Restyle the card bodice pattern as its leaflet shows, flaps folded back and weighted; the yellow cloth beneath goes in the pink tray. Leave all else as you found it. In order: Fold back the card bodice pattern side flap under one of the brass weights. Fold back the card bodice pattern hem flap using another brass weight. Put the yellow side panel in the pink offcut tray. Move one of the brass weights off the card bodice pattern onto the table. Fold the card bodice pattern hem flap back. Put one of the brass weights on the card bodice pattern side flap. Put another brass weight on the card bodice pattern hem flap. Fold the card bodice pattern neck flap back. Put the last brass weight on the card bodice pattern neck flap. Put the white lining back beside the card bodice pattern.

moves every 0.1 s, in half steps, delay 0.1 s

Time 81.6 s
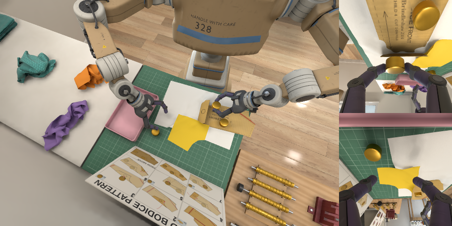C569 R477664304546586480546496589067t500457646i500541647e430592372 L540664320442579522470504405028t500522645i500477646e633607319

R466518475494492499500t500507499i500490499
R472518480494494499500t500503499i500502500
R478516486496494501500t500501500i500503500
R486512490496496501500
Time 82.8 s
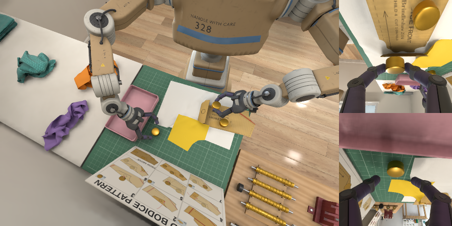C569 R470675296549585480538500592054t500465646i500535646e436600366 L540664320442579522470504405028t500522645i500477646e633607319

R502518503t500505500i500495500
Rt500505500i500495500
Rt500505500i500495500
Rt500505500i500495500
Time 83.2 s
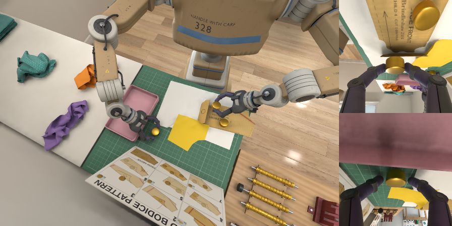C569 R470679296549585480539500592044t500470646i500531647e436602366 L540664320442579522470504405028t500522645i500477646e633607319

Rt500505500i500495500
Rt500505500i500495500
Rt500505500i500499500
Rt500508498i500489497
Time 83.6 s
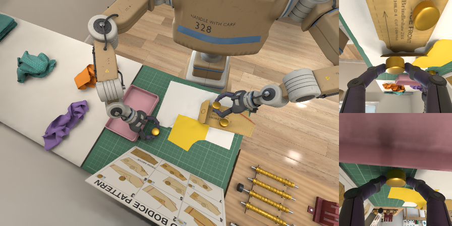C569 R470679295549585480539500592034t500476647i500526647e436602366 L540664320442579522470504405028t500522645i500477646e633607319

Rt500515494i500477492
R502494503t500521491i500467486
R503476505
R508452509500502500500t500521491i500468486
R516430520500506500500
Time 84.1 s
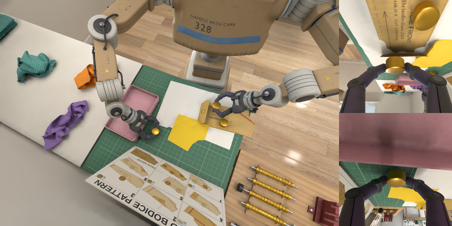C569 R470677296549585479539500592029t500478645i500524646e435599367 L540664320442579522470504405028t500522645i500477646e633607319

R530418533500508500500e473452528
R546438553500508500500
R563466571500508500500
R572484582502508499500
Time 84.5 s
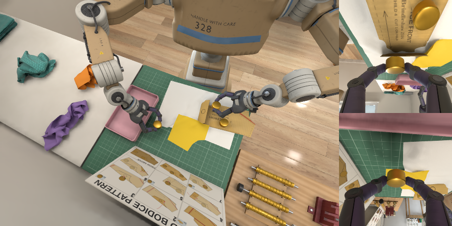C569 R477664304547585476544501590029t500479645i500524646e427592375 L540664320442579522470504405028t500522645i500477646e633606319

R574488580502508499500
R575490582502508499500
R571490580502508499500
R559490566502506499500e502494499
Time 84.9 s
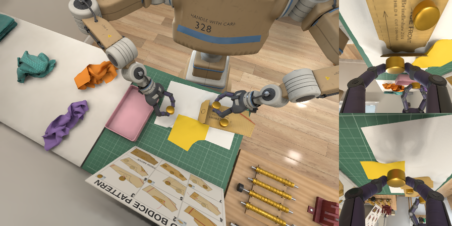C569 R492662320545585473550501586029t500479645i500524646e424593379 L540664320442579522470504405028t500522645i500477646e633606319

R541492547502504499500e508490494
R522494526502502499500
R510496510
R502496503
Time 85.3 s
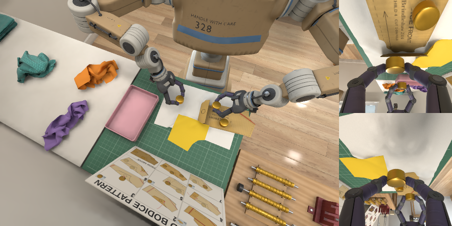C569 R500661328545585472553500585029t500479645i500524646e424591378 L540664320442579522470504405028t500522645i500477646e633606319

hold
B500501500
B501509500
B502524501
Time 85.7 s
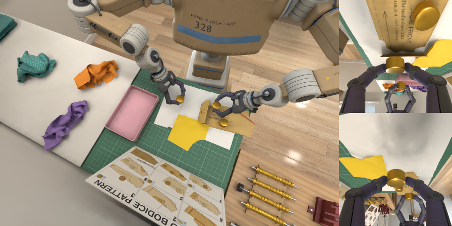C569 R500661328545585472553500585029t500479645i500524646e425592378 L541664320443579522470504405028t500522645i500477646e634606319

B502539501
B502548501
B503552502
B503545502
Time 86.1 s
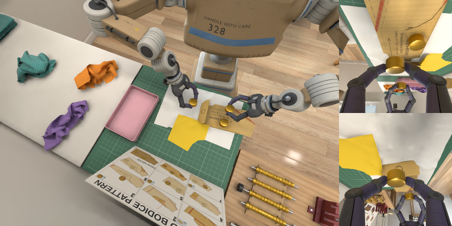C569 R520661322545585473552500585029t500479645i500524646e443591371 L560664314442579521470504405028t500522645i500477646e653606313

B502533501
B501517500
hold
hold
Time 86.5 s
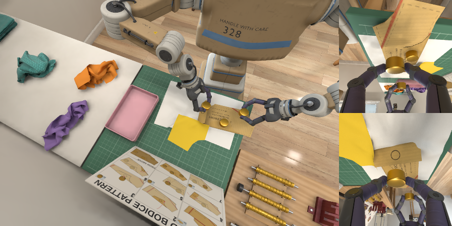C569 R527661319545585473552500585029t500479645i500524646e451592369 L568664311442579521470504405028t500522645i500477646e660606311

hold
hold
hold
hold
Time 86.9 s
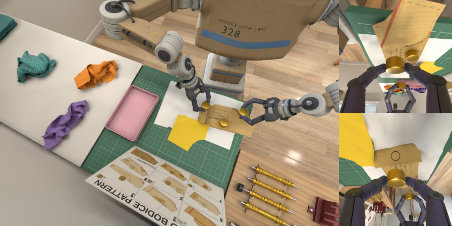C569 R527661319545585473552500585029t500479645i500524646e451592369 L568664311442579521470504405028t500522645i500477646e661606311

hold
R499504503 L498510487496502501500
R501510502 L494524470492502503500
R501516502 L492534460491502504500
